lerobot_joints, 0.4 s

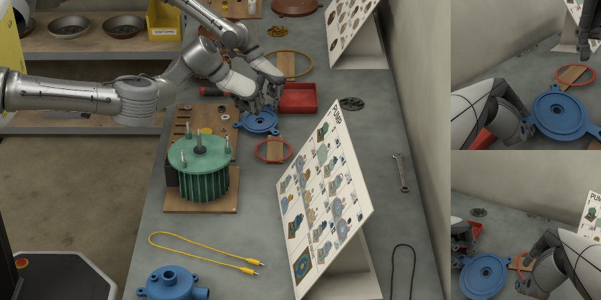R joints 80 7 -87 73 40 -75 118, 711 179 101, 8 23 -97, 94 -34 0, 14, tips 15 29 134, 16 72 135, 7 47 80, -11 43 71. L joints 67 56 -87 72 112 -26 -1, 761 313 23, -10 -28 -96, -94 35 0, 3, tips 16 -37 134, 17 -64 135, 7 -49 68, -11 -46 60. Torso joints 723. Base. Camera 782 -1569 1246, -7 80 -59, 100 5 -4
{"right_j1.pos": 79.6, "right_j2.pos": 7.4, "right_j3.pos": -86.8, "right_j4.pos": 73.3, "right_j5.pos": 40.1, "right_j6.pos": -74.9, "right_j7.pos": 118.4, "right_grip.pos": 13, "right_thumb_x.pos": 15.1, "right_thumb_y.pos": 29.4, "right_thumb_z.pos": 134.2, "right_index_x.pos": 16.3, "right_index_y.pos": 72.0, "right_index_z.pos": 135.2, "right_middle_x.pos": 6.9, "right_middle_y.pos": 47.1, "right_middle_z.pos": 80.1, "right_ring_x.pos": -10.7, "right_ring_y.pos": 43.5, "right_ring_z.pos": 71.5, "left_j1.pos": 66.7, "left_j2.pos": 55.9, "left_j3.pos": -87.2, "left_j4.pos": 71.5, "left_j5.pos": 111.6, "left_j6.pos": -25.6, "left_j7.pos": -1.2, "left_grip.pos": 3, "left_thumb_x.pos": 16.3, "left_thumb_y.pos": -36.9, "left_thumb_z.pos": 134.0, "left_index_x.pos": 17.0, "left_index_y.pos": -63.7, "left_index_z.pos": 135.2, "left_middle_x.pos": 7.2, "left_middle_y.pos": -48.6, "left_middle_z.pos": 67.8, "left_ring_x.pos": -10.8, "left_ring_y.pos": -46.3, "left_ring_z.pos": 60.0, "t1.pos": 722.9, "forward.pos": 0.0, "left.pos": 0.0, "turn_left.pos": 0.0}

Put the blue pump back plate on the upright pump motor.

{"right_j1.pos": 76.6, "right_j2.pos": 3.6, "right_j3.pos": -88.8, "right_j4.pos": 66.3, "right_j5.pos": 37.2, "right_j6.pos": -70.8, "right_j7.pos": 118.5, "right_grip.pos": 13, "right_thumb_x.pos": 14.8, "right_thumb_y.pos": 29.0, "right_thumb_z.pos": 133.5, "right_index_x.pos": 16.0, "right_index_y.pos": 72.3, "right_index_z.pos": 135.2, "right_middle_x.pos": 6.8, "right_middle_y.pos": 47.2, "right_middle_z.pos": 79.6, "right_ring_x.pos": -10.7, "right_ring_y.pos": 43.5, "right_ring_z.pos": 72.1, "left_j1.pos": 66.9, "left_j2.pos": 55.9, "left_j3.pos": -87.4, "left_j4.pos": 71.6, "left_j5.pos": 111.4, "left_j6.pos": -25.7, "left_j7.pos": -1.1, "left_grip.pos": 0, "left_thumb_x.pos": 20.3, "left_thumb_y.pos": -75.9, "left_thumb_z.pos": 114.0, "left_index_x.pos": 24.9, "left_index_y.pos": -26.8, "left_index_z.pos": 115.1, "left_middle_x.pos": 7.0, "left_middle_y.pos": -47.8, "left_middle_z.pos": 68.1, "left_ring_x.pos": -10.8, "left_ring_y.pos": -45.8, "left_ring_z.pos": 60.2, "t1.pos": 723.0, "forward.pos": 0.0, "left.pos": 0.1, "turn_left.pos": 0.0}
